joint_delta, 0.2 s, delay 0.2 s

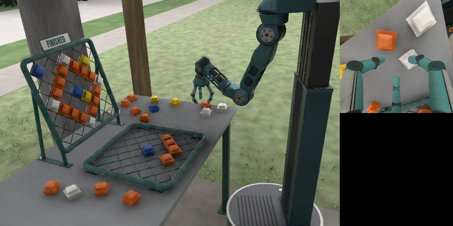R joints 28 15 114 -31 -100 -141, 400 -230 82, 0 0 -100, -19 98 0, 62, tips 0 -39 152, 34 20 152, -34 20 152. Torso joints 645. Base. Camera 335 1429 803, 14 -89 -43, -99 -12 -7

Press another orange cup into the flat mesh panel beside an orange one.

R582521454510531499499t500501500i499500500m500500500
